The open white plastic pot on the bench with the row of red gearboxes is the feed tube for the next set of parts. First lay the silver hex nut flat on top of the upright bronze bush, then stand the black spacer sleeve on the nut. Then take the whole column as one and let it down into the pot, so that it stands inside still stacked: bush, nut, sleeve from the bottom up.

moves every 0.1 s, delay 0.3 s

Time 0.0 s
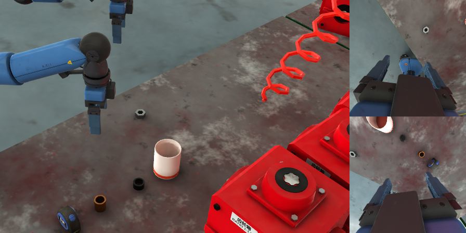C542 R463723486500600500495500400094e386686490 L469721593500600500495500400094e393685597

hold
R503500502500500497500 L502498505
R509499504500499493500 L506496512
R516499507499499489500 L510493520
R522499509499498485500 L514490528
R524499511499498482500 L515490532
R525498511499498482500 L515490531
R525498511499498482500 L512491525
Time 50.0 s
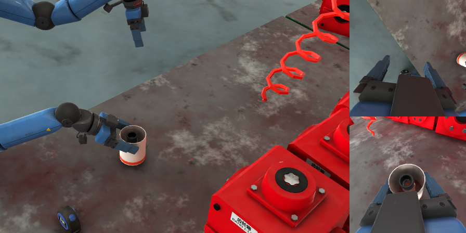C542 R490769512586550510511500401083e362759499 L487734609522598499495500400094e404714606

R536499478500504500500
R533499479500504499500
R531498481500504499500
R525500485
R517503490500502500511
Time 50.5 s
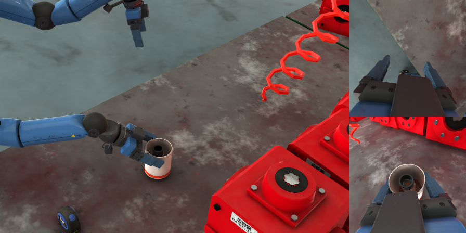C542 R511771501586551503503500400083e380744496 L487734609522598499495500400094e404714606

R508505495
R503501498
hold
hold
hold
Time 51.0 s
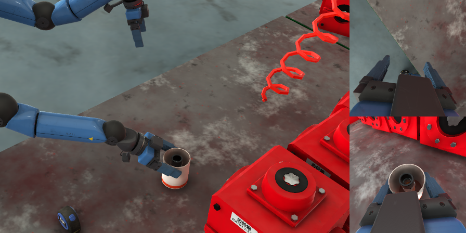C542 R523773494586550499498500400083e394724494 L487734609522598499495500400094e404714606

R493498501
R485495501
R478493501
R472487501
R468485502
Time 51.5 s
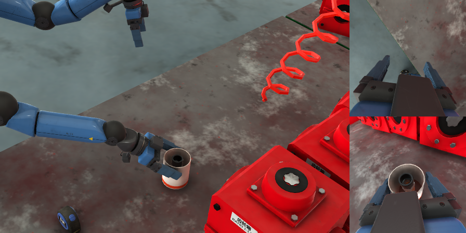C542 R522772494587550499498500400094e393727494 L487734609522598499495500400094e404714606

R469479502
R474473501
R481475501
R488481501
R495489500
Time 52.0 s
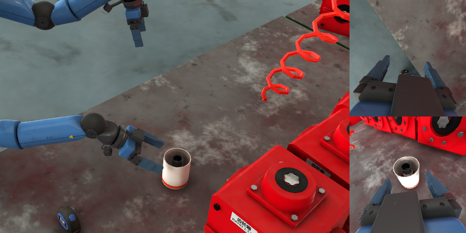C542 R507765494586550499498500400094e377747494 L487733609522598499495500400094e404714606

R499497500
hold
hold
hold
hold
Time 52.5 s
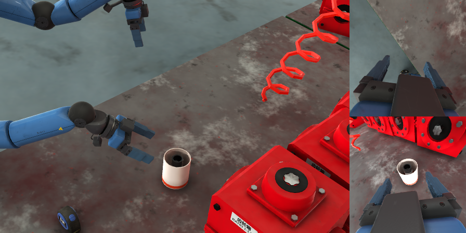C542 R501756494586550499498500400094e374750494 L487734609522598499495500400094e404714606

hold
hold
hold
hold
hold
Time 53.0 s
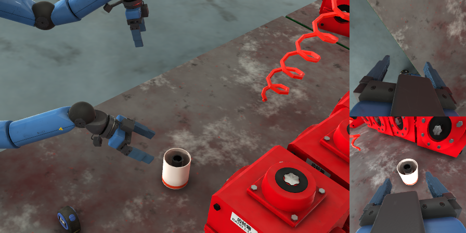C542 R501756494586550499498500400094e374750494 L487734609522598499495500400094e404714606

hold
hold
hold
hold
hold
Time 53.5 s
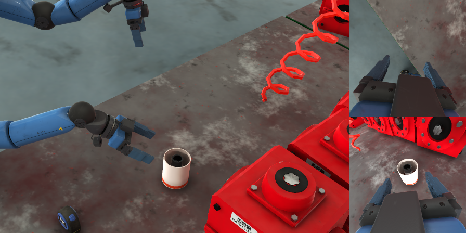C542 R501757494586550499498500400094e374750494 L487734609522598499495500400094e404714606

done
